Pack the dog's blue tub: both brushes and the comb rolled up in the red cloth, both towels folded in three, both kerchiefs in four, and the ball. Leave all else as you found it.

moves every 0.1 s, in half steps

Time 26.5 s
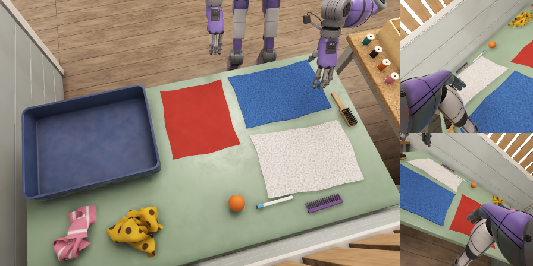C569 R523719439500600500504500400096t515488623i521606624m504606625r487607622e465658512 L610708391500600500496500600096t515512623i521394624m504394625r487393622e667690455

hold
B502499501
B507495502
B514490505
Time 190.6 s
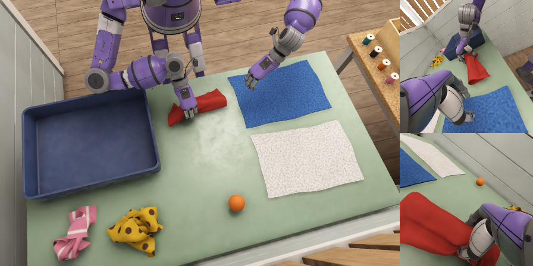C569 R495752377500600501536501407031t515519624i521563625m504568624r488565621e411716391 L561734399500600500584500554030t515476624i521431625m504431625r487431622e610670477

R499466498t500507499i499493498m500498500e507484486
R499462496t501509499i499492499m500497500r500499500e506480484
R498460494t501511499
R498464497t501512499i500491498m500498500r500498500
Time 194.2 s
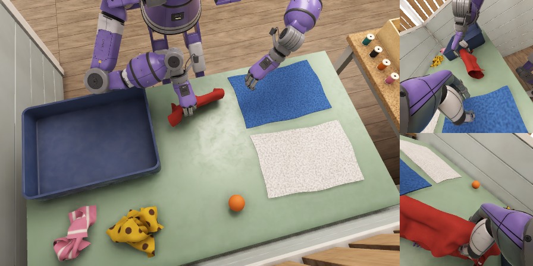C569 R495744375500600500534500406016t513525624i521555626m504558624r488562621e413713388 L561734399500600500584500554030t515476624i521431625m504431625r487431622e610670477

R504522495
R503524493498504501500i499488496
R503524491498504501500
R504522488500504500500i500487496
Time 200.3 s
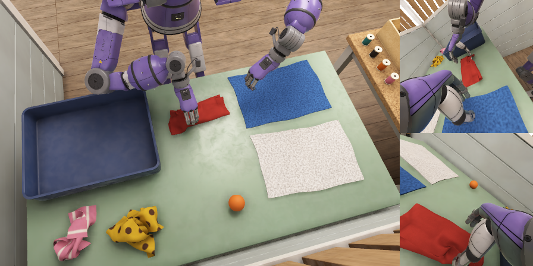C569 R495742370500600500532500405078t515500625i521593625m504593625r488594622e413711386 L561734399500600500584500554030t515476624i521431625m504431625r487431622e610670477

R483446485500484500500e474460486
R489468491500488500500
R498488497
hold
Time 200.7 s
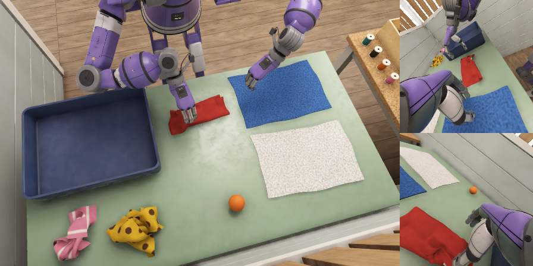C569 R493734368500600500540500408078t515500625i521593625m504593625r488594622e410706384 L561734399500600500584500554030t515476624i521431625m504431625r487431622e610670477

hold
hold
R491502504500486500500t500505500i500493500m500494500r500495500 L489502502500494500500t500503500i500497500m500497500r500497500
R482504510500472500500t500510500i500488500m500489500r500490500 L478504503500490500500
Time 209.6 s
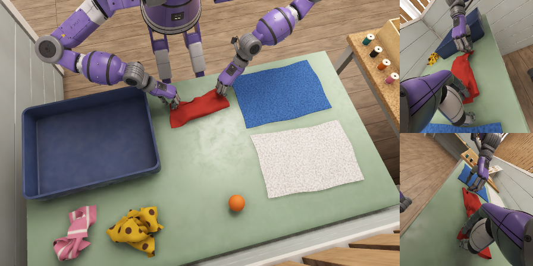C569 R472753386503599484600497501012t515533624i521560625m504561625r488561622e375694407 L534753403505600494576500565036t515479624i521428625m504428625r487428622e609676458

R510484493514518503500t500488500i500512500m500512500r500511500 L485488478505494504500
R510484493513518501500r500507500 L487488477505492504500
R509484492514516500500t500497500r500503500 L487488477505492504500
R509484492514516500500 L485486478504494507500
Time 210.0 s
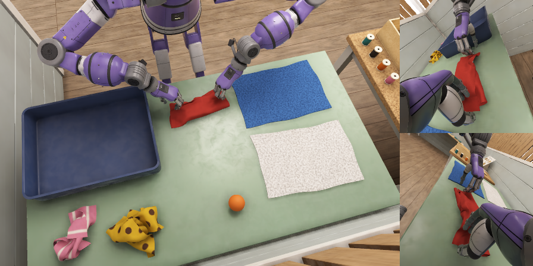C569 R474750385501600494599498488035t515522624i521572625m504573625r488572622e378695405 L530751399503600498572499569036t515479624i521428625m504428625r487428622e607676451

R509486492513516501500 L487486480504494507500
R507492496508510502500 L494492487
hold
R500500500 L500500500
hold
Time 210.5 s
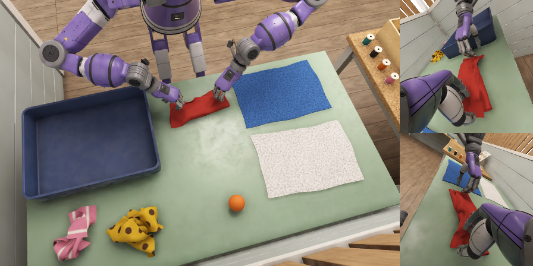C569 R475748384500600500598500480036t515521624i521572625m504573625r488573622e379695403 L529749396500600500571500571036t515479624i521428625m504428625r487428622e607675449

hold
hold
B496500500
B483500501
B470500502
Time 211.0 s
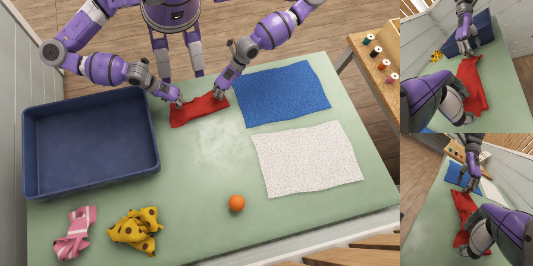C569 R475749387500600501598500480036t515521624i521572625m504573625r488573622e379695405 L528749399500600500571500571036t515479624i521428625m504428625r487428622e606675452

B464500502
B470500501
B486500501
hold
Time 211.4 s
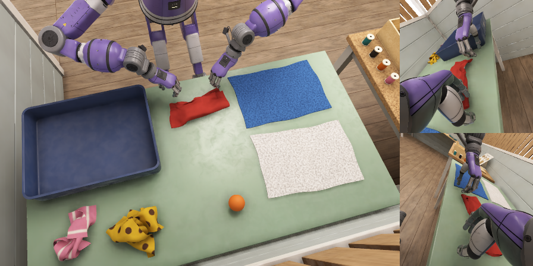C569 R472748399500600500598500481036t515521624i521572625m504573625r488573622e376695417 L525748411500600499570500571036t515479624i521428625m504428625r487428622e603675464

hold
hold
L498498504
hold
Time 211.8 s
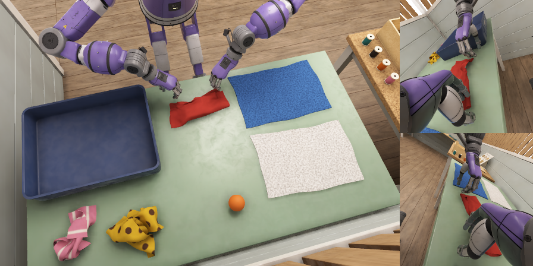C569 R473748398500600500598500481036t515521624i521572625m504573625r488573622e376695416 L526749410500600500570500571036t515479624i521428625m504428625r487428622e604675463

hold
hold
hold
R500496493500514500500t500503500i500498500m500497500r500497500 L503496493500486500500t500498500i500503500m500503500r500504500
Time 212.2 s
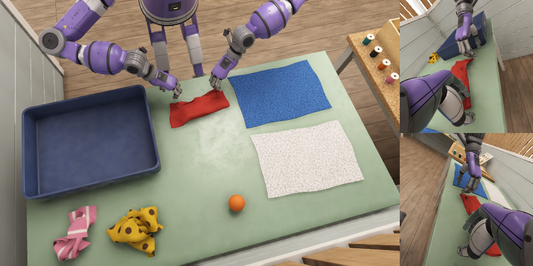C569 R473748397500600500598500479036t515521624i521572625m504573625r488573622e376695416 L526749410500600500569500572036t515479624i521428625m504428625r487428622e604675463

R500494483500530500500t500504500i500496500m500495500r500495500 L504494485500472500500t500497500i500502500m500501500
R501494480500536500500t500502500i499500500m500501500 L505494482500468500500t501486497i500508498m500504499
R501496480500536500500t500506499i499498500m500499500 L507494481500468500500t500497500i500502500m500502500
R500496483498534501500t500502500i500498500m500498500 L508496483500468500500t500491498i500506499m500504499
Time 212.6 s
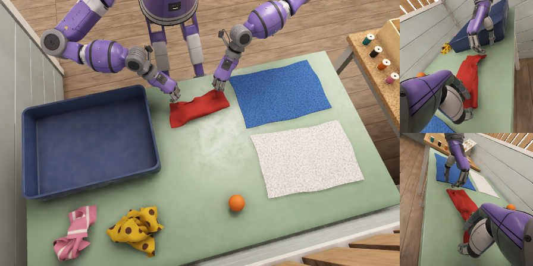C569 R473747393500600501589500455028t515526624i521570625m504570625r488568622e377697416 L527747406500600500550500587023t516471623i521433625m504432625r487432622e603678462

R500496483497534499500t500504500m500498500 L506498484500468500500t499504502i500498501m500501501
R502498482499534498500t501509498i500495499m500497499 L506498484500470500500
R500500483500536500500t500499500i500499500m500499500 L506498484500470500500
R503500483500536500500i500501500 L506500484499468498500t500502500
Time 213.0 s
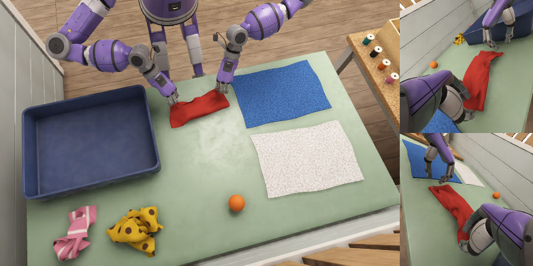C569 R473746389501600500574500433022t516530623i521566625m504567625r488568622e379701416 L528747402499600500528500596026t515473625i521432625m504432626r487432622e602680460

R503502483500534500500i500502501 L505502487499468498500e490508475
R502504484498534501500 L505502487500470500500
R502504484498534501500 L507504486500470500500
R503504486500536500500 L507506486500470500500
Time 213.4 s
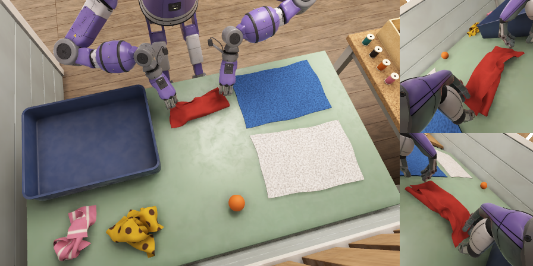C569 R474747386501600500554499416026t515526624i521568626m504568625r488568622e384707415 L530748399499600500505500600027t515474624i521432625m504432626r487432622e600683455

R503506486500536500500t500499500e531524489 L505506487499470498500
R504508488501534502500e533522488 L505508487499470498500
R504508488501534502500 L507510488500470500500
R502510489500534500500 L507510488502470499500
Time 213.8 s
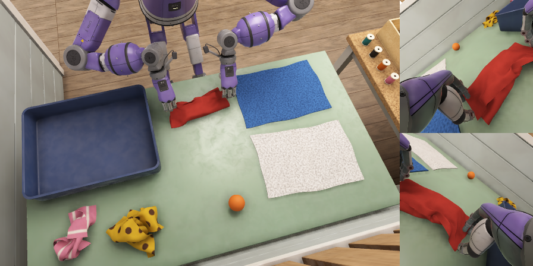C569 R474749383500600500530500404027t515526624i521568626m504568625r488568622e391712413 L531749396500600500482500598027t515474624i521432625m504432626r487432622e597686450

R502510489498532501500 L505510489502472499500
R502506492498520501500 L503506493500484500500
hold
hold
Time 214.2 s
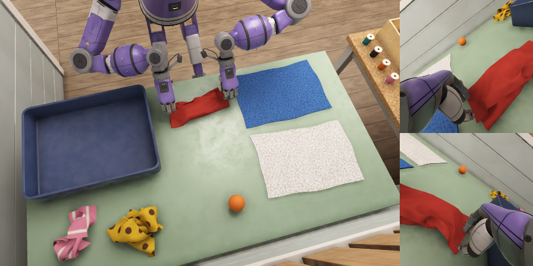C569 R474750381500600500518500402027t515526624i521568626m504568625r488568622e395716412 L532750395500600500472500596027t515474624i521432625m504432626r487432622e595689447

hold
R500506500500502500500 L502504503500488500500
R502512499500506500500 L504510507500476500500
R502516499500506500500 L504514507500472500500e486514483
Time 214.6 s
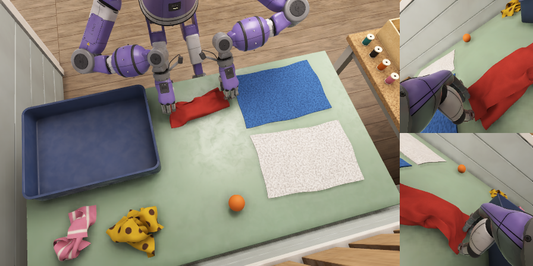C569 R475751381500600500515500401027t515526624i521568626m504568625r488568622e396717413 L532752396499600500461500592027t515474624i521432625m504432626r487432622e593690446

R502518499500506500500 L505516504499474498500
R502518499 L502518503501484497500
R502518499 L501516502
R500518500 L500516500500500500500
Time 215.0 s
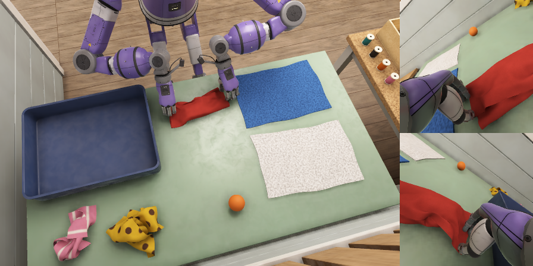C569 R475755381500600500513499401027t515526624i521568626m504568625r488568622e397718414 L533755397500600500452500588027t515474624i521432625m504432626r487432622e591693444

R500514500 L500514500
R498508501 L500510500
R498508501
hold
Ri500501500
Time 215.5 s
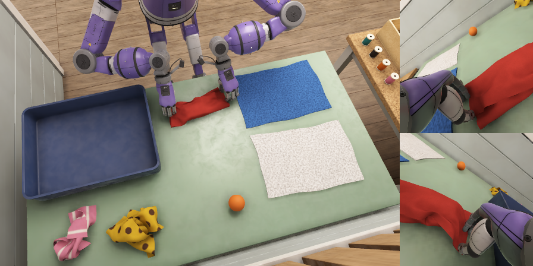C569 R475756381501600499513499401027t515526624i521567625m504567625r488568622e396719415 L533756396500600500452501588027t515474624i521432625m504432626r487432622e591694444

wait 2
Rm500501500
hold
Lt501501500
R500506500t500504500i500496500m500496500r500495500 Lt501495500i500505500m500506500r500506500
R501506497 L503506498
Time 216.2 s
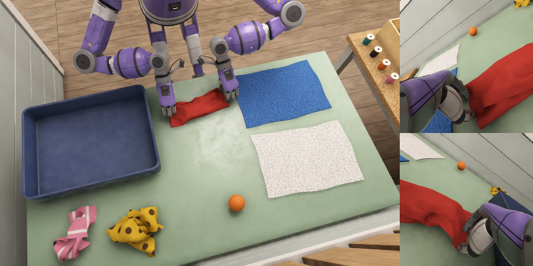C569 R475756381501600499513499401024t515527624i521566625m504566625r488565622e396719415 L533756396500600499453501588022t515472624i521434625m504436626r487435622e591694444

R499506496t500504500i500496500m500496500r500494500 L504506495i500505500m500506500r500506500
R499506496t500504500i500496500m500496500r500495500 L504506495t500496500i500505500m500506500r500506500
R499506496i500496500m500496500r500495500 L502506496t500496500i500505500m500506500r500506500
R501506494t500503500i500496500m500496500r500494500 L502506496t500496500i500505500m500506499r500506499
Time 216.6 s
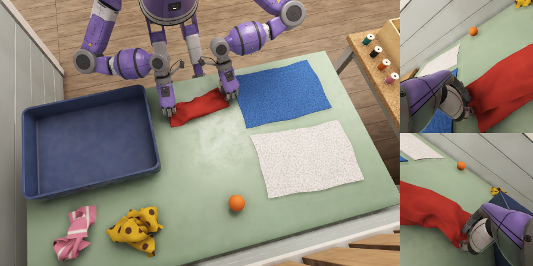C569 R475756380501600499513499401015t515531624i521562625m504561625r488560622e397719414 L533756395500600499452501588012t515468624i521440625m504442626r487442622e591694444

R500506493t500503500i500496500m500496500r500494500 L502506496t500496500i500505500m500506500r500506499
R498506494t500504500i500496500m500496500r500494500 L504506495t500495500i500505500m500505500r500506500
R499506496t500504500i500496500m500496500r500494500 L504506495t500495500i500505500m500505500r500505500
R501506494t500504500i500496500m500496500r500494500 L505506497t500495500i500505500m500506500r500505500
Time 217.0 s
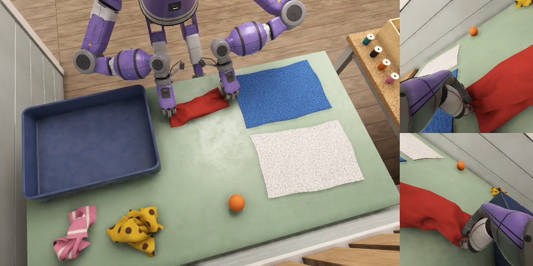C569 R475756378501600499513499401005t515536624i521556625m504556625r488551622e397719414 L534756394500600500453500588000t515463625i521447626m504450626r487450622e591693444

R501506494t500504500i500496500m500496500r500495499 L504506495t500495500i500505500r501504500
R498506494t500505500i500496500m500496500 L504506495t500495500i500506499
R499506496t500505500i500496500m500496500 Lt500493499
Rt500505500i500496500m500495500 L503508498i500502499m500501499
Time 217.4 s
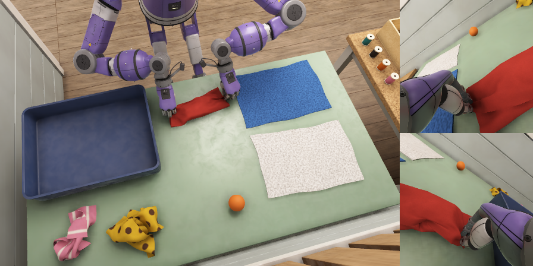C569 R475756377501600499513499401000t515538625i521552625m504551625r488547621e397718413 L534756393500600500453500588000t515462626i522449626m504453626r488453622e591693444

Rt500502500i500496500m500495500 Lt501484494i499509496m500504497
Ri500495499 Lt503472488i498516493m501507496
Rt501517495i499492497m500496498 Lt505463480i497523489m501510494
Rt503530487i498485493m501493495
